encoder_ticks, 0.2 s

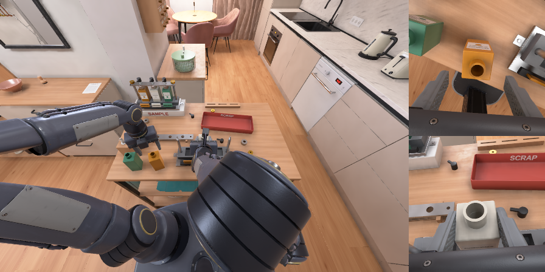R joints -87 49 -46 130 64 -26 -18, 435 4 150, 85 0 -53, 1 -100 0, 49. L joints 26 8 31 116 -28 62 -139, 364 243 165, 0 0 -100, 37 -93 0, 72. Torso joints 578. Base. Head 0 53. Camera 46 2 684, 61 0 -80, 0 -100 0
1058,2602,1521,3523,2771,1758,1845,49,2341,2142,2405,3368,1734,2753,469,72,578,0,0,2048,2048,2647

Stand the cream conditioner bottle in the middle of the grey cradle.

1065,2589,1534,3514,2836,1758,1759,44,2341,2141,2405,3367,1734,2754,469,72,577,0,0,2048,2049,2646
